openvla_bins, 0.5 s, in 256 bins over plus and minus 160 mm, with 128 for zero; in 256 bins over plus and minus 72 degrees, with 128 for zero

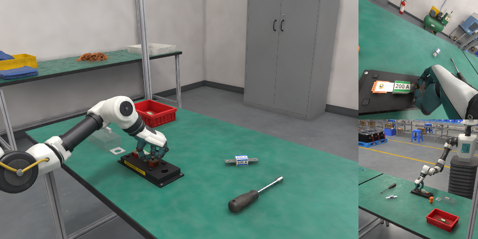R -85 133 999, -4 91 42, 95 -9 29, 3, tips 17 34 106, 19 59 107, 7 45 63, -10 41 56, -22 41 51. Base. Camera 513, -4 -94 -35

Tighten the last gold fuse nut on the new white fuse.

129 128 130 132 44 88 7 128 128 128 128 128 129 128 127 137 128 128 136 128 126 134 128 128 128
